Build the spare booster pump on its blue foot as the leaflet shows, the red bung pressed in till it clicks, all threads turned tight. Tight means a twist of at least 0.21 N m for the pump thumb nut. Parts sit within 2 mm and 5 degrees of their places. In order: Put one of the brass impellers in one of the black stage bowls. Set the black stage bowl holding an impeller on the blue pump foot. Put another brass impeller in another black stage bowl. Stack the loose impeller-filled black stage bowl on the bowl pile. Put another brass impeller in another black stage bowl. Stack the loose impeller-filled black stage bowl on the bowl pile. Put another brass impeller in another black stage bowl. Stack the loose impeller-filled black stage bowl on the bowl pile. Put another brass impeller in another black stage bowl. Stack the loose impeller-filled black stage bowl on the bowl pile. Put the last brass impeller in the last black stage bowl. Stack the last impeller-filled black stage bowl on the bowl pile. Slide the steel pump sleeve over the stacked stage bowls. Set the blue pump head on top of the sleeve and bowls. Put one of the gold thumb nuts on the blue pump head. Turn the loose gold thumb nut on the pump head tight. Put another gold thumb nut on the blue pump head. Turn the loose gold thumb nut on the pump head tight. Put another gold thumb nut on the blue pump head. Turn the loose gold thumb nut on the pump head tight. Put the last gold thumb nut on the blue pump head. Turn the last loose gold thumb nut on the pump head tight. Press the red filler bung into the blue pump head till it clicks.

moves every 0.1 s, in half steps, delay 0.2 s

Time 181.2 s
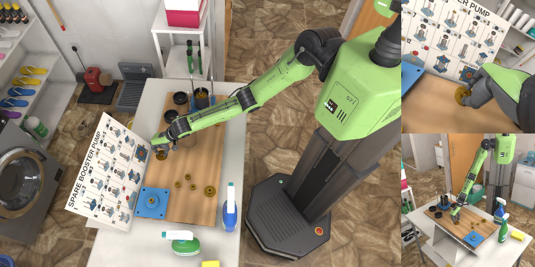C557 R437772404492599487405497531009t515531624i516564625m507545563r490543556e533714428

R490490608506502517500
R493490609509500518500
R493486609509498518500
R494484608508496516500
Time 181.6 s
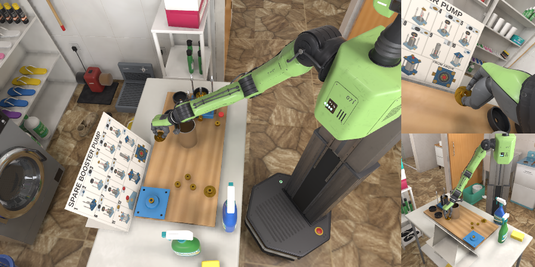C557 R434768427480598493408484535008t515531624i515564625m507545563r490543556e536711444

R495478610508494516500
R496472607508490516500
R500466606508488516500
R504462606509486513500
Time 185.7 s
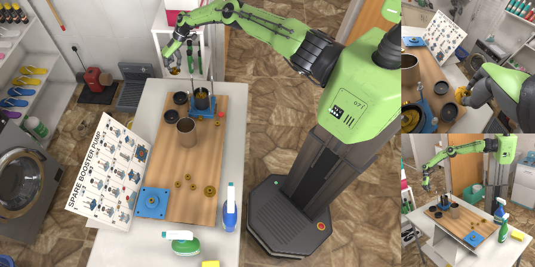C557 R453734495507599486408501461008t515531624i515564625m507545563r490543556e521655475

R500536500e500536500
R500546500e501542502
R500554500e503548501
R500552500e503548501
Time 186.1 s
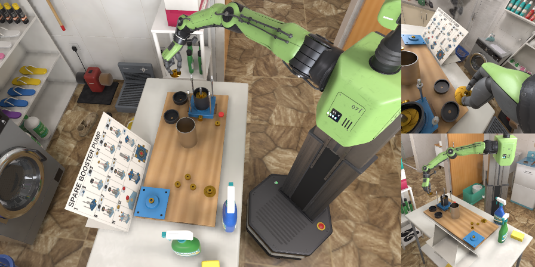C557 R453740495507599486408501461008t515531624i515564625m507545563r490543556e521662475

R500546500e500544500
R498544501e500544500
R498544501t499512496e500544500
R498546501e500544500
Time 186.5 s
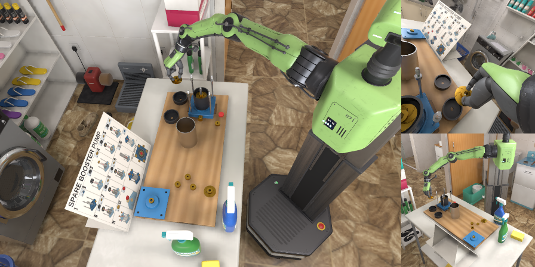C557 R453750495506599486408500461008t515531624i515564625m507545563r490543556e521670475

R500546500e500544500
R500546500e500544500
R500546500e500544500
R498544501e500544500
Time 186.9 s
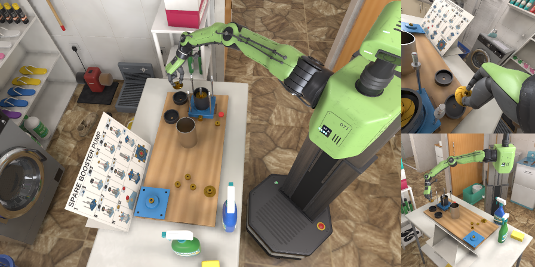C557 R453760495506599486408500461008t514531624i515564625m507545563r490543556e521680475

R499544503e500544500
R498544501e500544500
R500542500e500544500
R500534500e497542499
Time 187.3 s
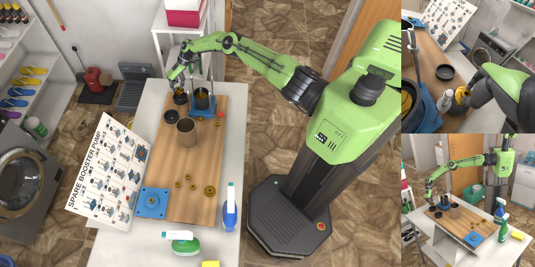C557 R453771495506599486408500461008t514531624i515564625m507545563r490543556e521692475

R500522500e497532499
R500510500e497516499
hold
hold
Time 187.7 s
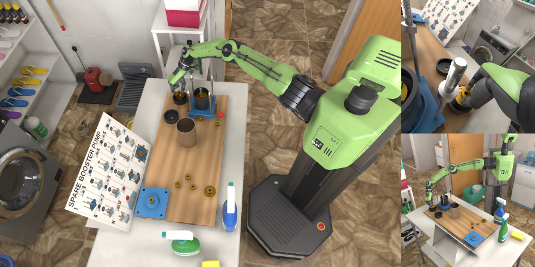C557 R453778495507599486408501461008t514531624i515564625m507545563r490543556e521698475

hold
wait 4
R501500497
R501506497502496504500t501512496
R501514497504494504500
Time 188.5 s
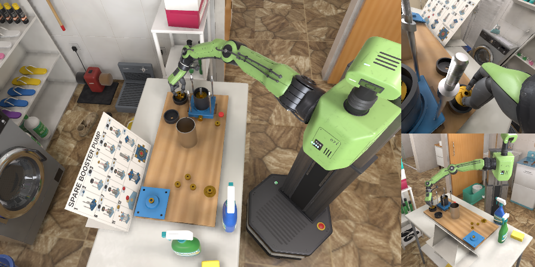C557 R453778495507599486408501461008t514531624i515564625m507545563r490543556e521699475

R503524496504500504500
R503528496502506504500
R502526499501510502500
R500518500501510502500
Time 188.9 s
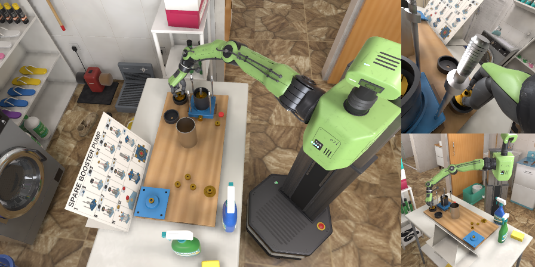C557 R453782494504599488408499460008t515531624i515564625m507545563r490543556e523700476

R500510500
R499506498500504500500
hold
hold
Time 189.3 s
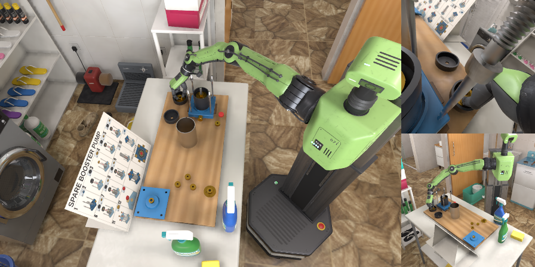C557 R453785494502599488406498465008t515531624i515564625m507545563r490543556e524701476

hold
Rt501506499i501494499
Rt499500500i500499500
Rt500498500i500501500
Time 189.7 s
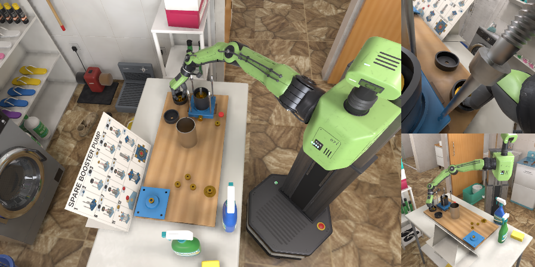C557 R453786494503599488406498466008t515531624i515564625m507545563r490543556e524701476

Rt500497500i500503500
hold
Rt500499500
Rt500499500m500499504r500498504
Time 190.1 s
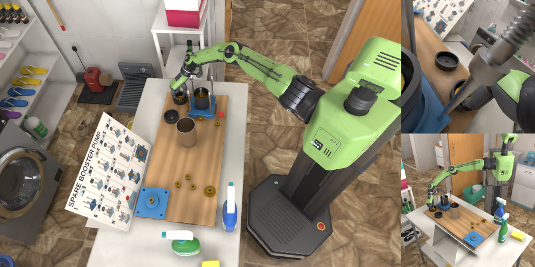C557 R453786494502599489406498466013t515528624i515567626m507545563r490543556e524701476

Rt500498500m500499506r500499505
Rr500499505
Rm499501504r500499505
Rm499501504r500499505
Rr500499504
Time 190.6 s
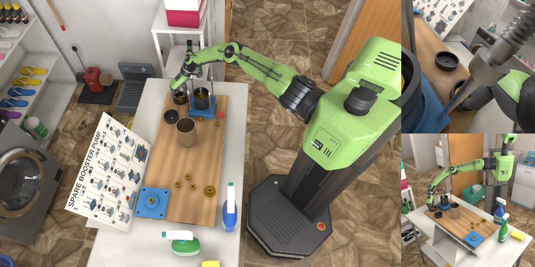C557 R453786494502599489406498466014t514527624i515568626m507544568r490542561e523701476

hold
R500494500500496500500m500500502
R500486500500492500500
R500476500500486500500
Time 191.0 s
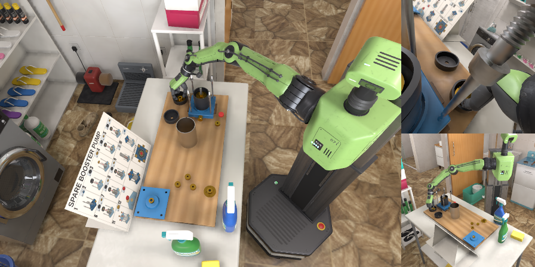C557 R453786494502599489406498466015t514526624i515568626m506545571r490540566e523701476

R500464500500480500500m500500501
R500460500500480500500m500499501
R501468497500484500500
R501478497500488500500m500499501
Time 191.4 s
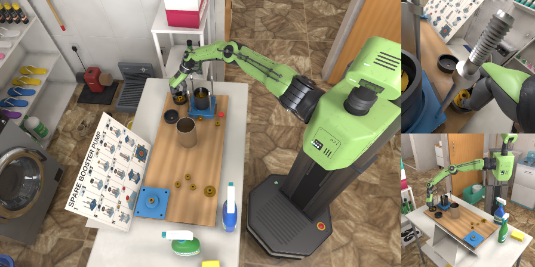C557 R453781495503599489410498457015t514526624i515568626m506544573r490540566e522700475

R500486500m500500501
hold
hold
hold
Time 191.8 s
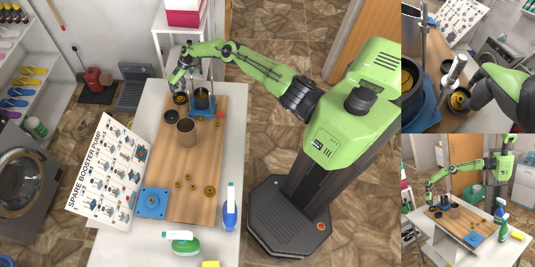C557 R452776495504599489414498449015t514526624i515568626m506543574r490540566e520698474

Rt501498501i500502500m500500501
Rt500491502i500511502m499501510
Rt500478502i501523501m498513533
Rt500469499i504530499m498541547
Rt501471497i508526497m499554540
Rm502549518
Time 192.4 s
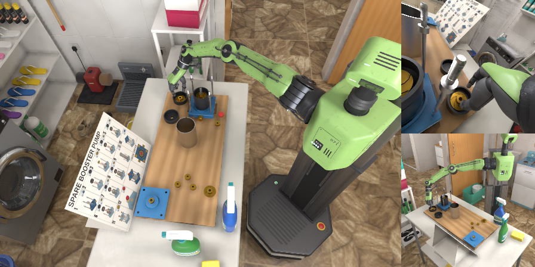C557 R453776495504599489414498449030t515517626i515580627m505544587r490540566e520698474

Rt500491498m502528502
Rm502512499
hold
hold
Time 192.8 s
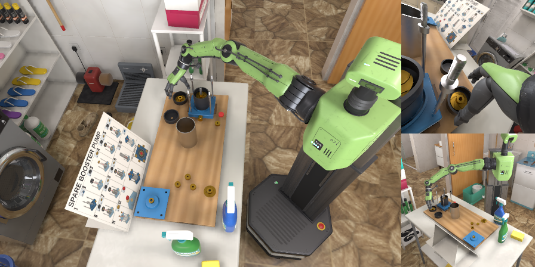C557 R453776495504599489414498449096t515488623i523605624m506603625r490540566e520698474

B500500495
B500500481
R503498501 B500500462
B500500448
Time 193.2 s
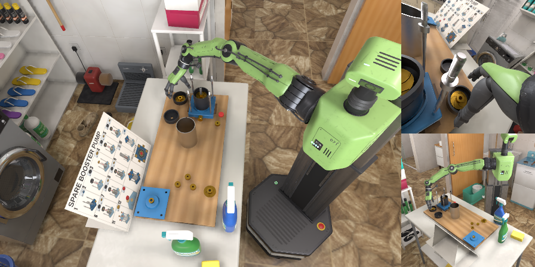C557 R454776496504599489414498450096t515488623i523605624m506606625r490540566e521698475

R504500504 B500500443
R503500501500500500500 B500500448
B500500462
B500500482
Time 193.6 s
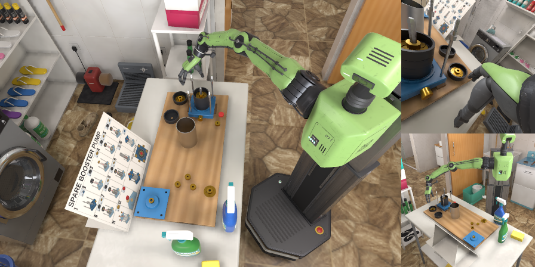C557 R473776519503599489407498463096t515488623i523605624m506606625r490540566e534698486

R496498496
R496500496
hold
hold
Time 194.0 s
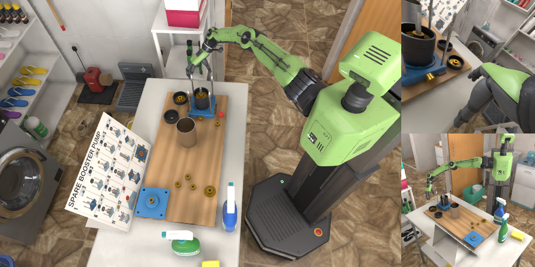C557 R480775525502599488405498468096t515488623i523605624m506606625r490540566e542698491

hold
R500502500
R499514498e500514500
R500532500e500532500
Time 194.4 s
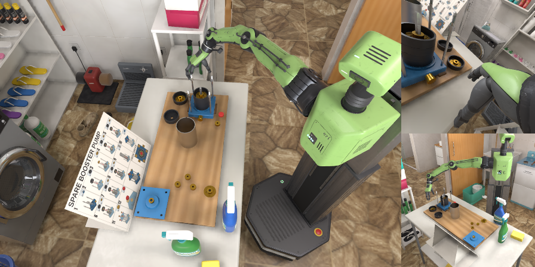C557 R479776525502599489405498468096t515488623i523605624m506606625r490540566e541698491

R500544500e500544500
R498544501e500544500
R500536500e500540500
R500522500e500526500
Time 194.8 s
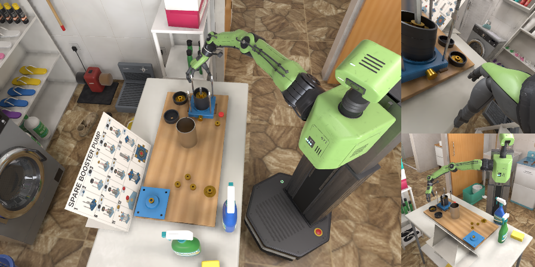C557 R479784525502599489405498468096t515488623i523605624m506606625r490540566e541706491

hold
hold
hold
hold
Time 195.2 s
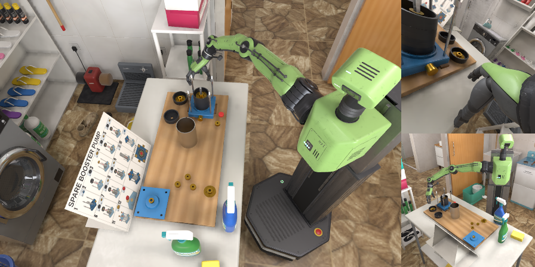C557 R479787525502599489405498468096t515488623i523605624m506606625r490540566e541710491

R500486500500494500500t500504501i500496501m500496500
R496472497499488503500t500512502i500488501m500488500
R486472485498482510500t500513501i500487501
R476480470497476517500t500513501i500489500m500488500
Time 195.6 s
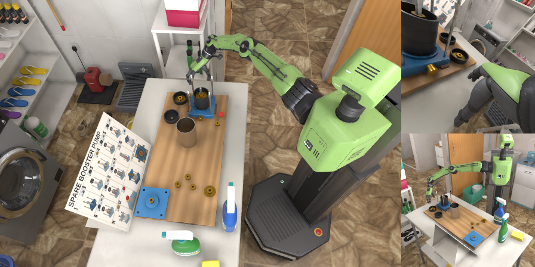C557 R479785525502599489406498465096t515490624i523603625m506604625r490540566e541709491

R470488459497474521500t500510500i500490500m500488500
R466494455497476526500t500511500i500490500m500488500
R465498453497478529500t500511500i500490500m500488500
R464496451497478529500t500510500i500490500m500488500
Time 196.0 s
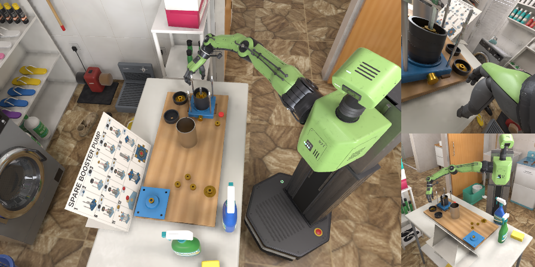C557 R473781518491599487415486450067t515505625i523587626m506588625r490540566e540709490

R463494449497478530500t500509500i500489500m500488500
R464492451497480530500t500509500i500488500m500487500
R468492458499484525500t500510500i500487500m500488500
R475492468498490519500t500511500i500494500m500494500
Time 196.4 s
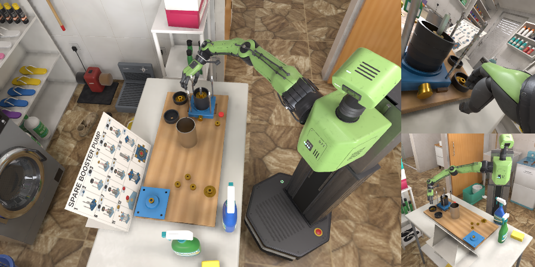C557 R465780507473594482429467437041t515518625i523574626m506573626r490540566e540713490

R486494480499494512500t500507500i500497500
R493496490499496507500t500505499i500495499m500496499
Rt500503500i500497500m500498500
Rt500504499i500497499m500498499
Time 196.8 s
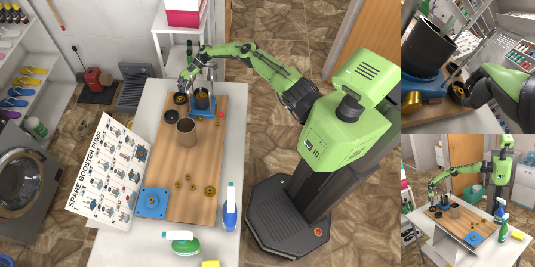C557 R459779501463590479438459433022t515528625i523565626m506564626r490540566e540715489

Rt501508498i500496499m500497499r500500498
Rt500501500i500501500m500501500r500500501
Rm500501501r500500501
Rm500502501r500500501
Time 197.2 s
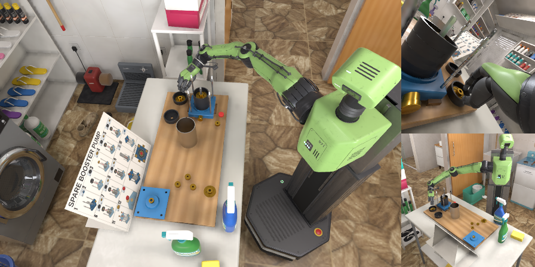C557 R459778501462590479439458433011t516534623i523560625m506561625r490540565e540715489

Ri500501500
Rt500499500
R499502498
R501514497500504500500
R504528498500508500500
R504534498500508500500
R503530496500508500500
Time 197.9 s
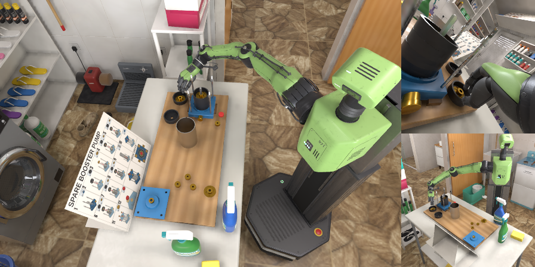C557 R459780501462590479438458433016t515531624i523563625m506562626r490540566e541716489

R501520497500506500500
R502510499
R500504500
R500502500
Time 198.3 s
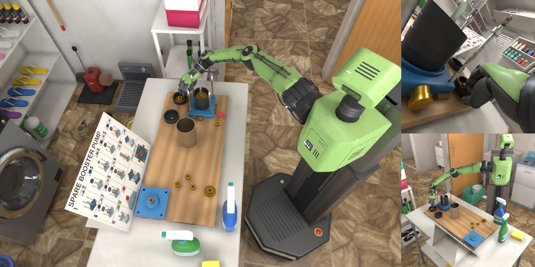C557 R460786501461590481435458437016t515531624i523563625m506562626r490540566e543719489

hold
R500500500500500500500t500504500i500496500m500495500
Rt500505500
Rt500505500i500495500m500494500
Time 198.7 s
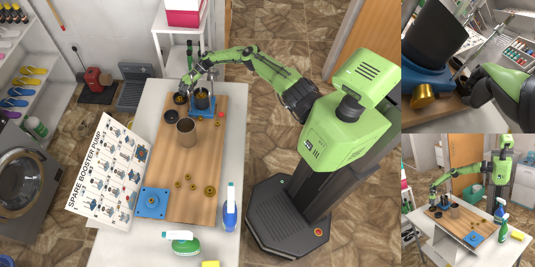C557 R460786501461590482434458437015t515532624i523562625m506562626r490540566e543719489

Rt500501500i500499500m500499500
Rt500505498i500498499m500497498r500500499
Rt501509497i499496499m500495498r500500497
Rt501510497i499495499
Rt500506499i500497500r500500497
Rt500503499i500499499r500500497
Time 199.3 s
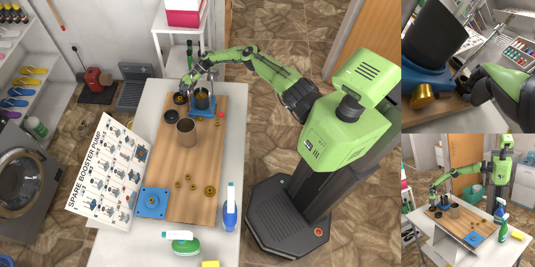C557 R460787501460590482434458437002t515539623i523556625m507556625r490540564e543720489

Ri500499499
Rt500504499i500498500r500500497
Ri500498500r500500497
hold
Rt500504499r500501499
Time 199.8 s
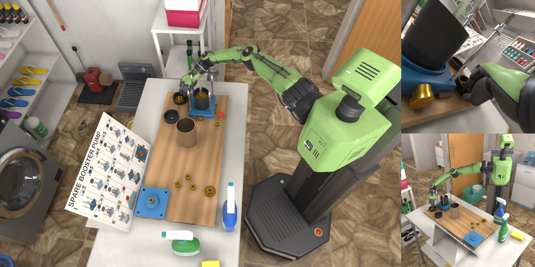C557 R460786501461590482434458437001t515539623i523555625m507555625r490541560e543719489

Rt500501500i500499500m500499500r500500501
Rt500499500i500501500m500501500
Rt500498500i500503500m500502500
Rt500496500i500504500m500504500
Rt500495500i500505500m500504500
Rm500505500r500500501
Rt500497500r500500504
